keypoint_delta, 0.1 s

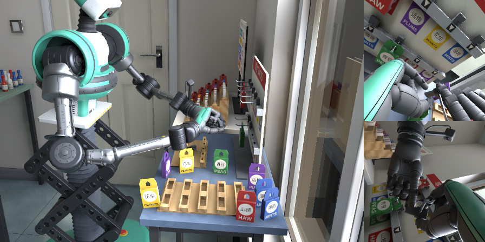R 138 416 1128, 85 38 37, -7 -62 78, 6, tips 15 33 124, 16 62 125, 7 45 63, -10 43 56, -22 42 51. L 134 436 1156, 23 28 -93, -95 -17 -28, 8, tips 15 -31 124, 15 -63 126, 7 -43 72, -10 -40 65, -21 -39 58. Base. Camera 583, 0 33 94, 100 0 0

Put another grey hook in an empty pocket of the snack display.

R500500500500496505500504496t502513496i502487496m500500500r500500500l500500500 L495482529495503500505499501t500500500i500501500m499500501r500500501l500500500 B500500500
